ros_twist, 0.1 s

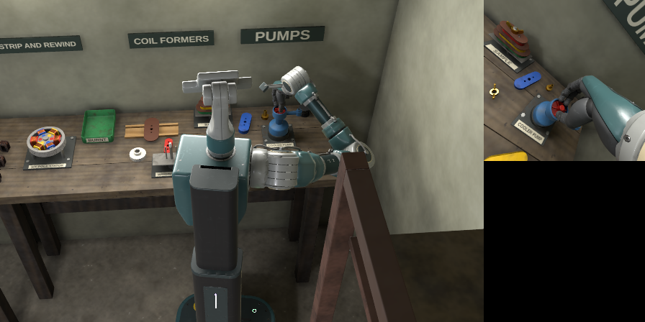R 544 -156 149, 0 0 -100, 95 31 -1, 20, tips 15 28 124, 23 64 125, 6 62 125, -10 41 60, -22 41 54. Base. Camera -1057 -147 1545, 69 5 -73, 8 -100 1

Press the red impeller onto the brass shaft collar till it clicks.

twist: {linear: {x: -0.005, y: 0.091, z: 0.040}, angular: {x: -0.30, y: -0.15, z: 0.97}}
gripper: {position: 0.031}
thumb: {thumb_x: -0.001, thumb_y: -0.050, thumb_z: 0.000}
index: {index_x: 0.000, index_y: 0.047, index_z: 0.000}
middle: {middle_x: 0.000, middle_y: 0.055, middle_z: 0.000}
ring: {ring_x: 0.000, ring_y: -0.005, ring_z: 0.016}
little: {little_x: 0.004, little_y: -0.010, little_z: 0.009}
cmd_vel: {linear: {x: 0.000, y: 0.000}, angular: {z: 0.00}}
